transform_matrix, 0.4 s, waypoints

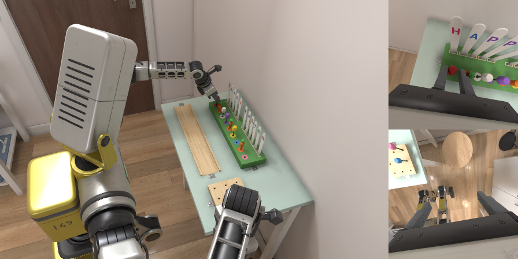R 298 -286 261, 0 0 -100, 0 -100 0, 110. L 599 424 85, 51 -1 -86, -7 -100 -4, 27. Base. Camera 114 -502 947, 26 64 -72, 93 -37 1
right matrix: 1.000 -0.001 0.000 0.298 -0.001 -1.000 0.000 -0.286 0.000 0.000 -1.000 0.261; gripper: 0.110
left matrix: 0.858 -0.070 0.509 0.599 -0.078 -0.997 -0.006 0.424 0.508 -0.035 -0.861 0.085; gripper: 0.027
base: 0.000 0.000 0.000

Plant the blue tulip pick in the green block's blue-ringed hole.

right matrix: 1.000 -0.001 0.001 0.298 -0.001 -1.000 0.000 -0.286 0.001 0.000 -1.000 0.261
left matrix: 0.860 -0.069 0.506 0.541 -0.070 -0.997 -0.017 0.302 0.506 -0.021 -0.862 0.126
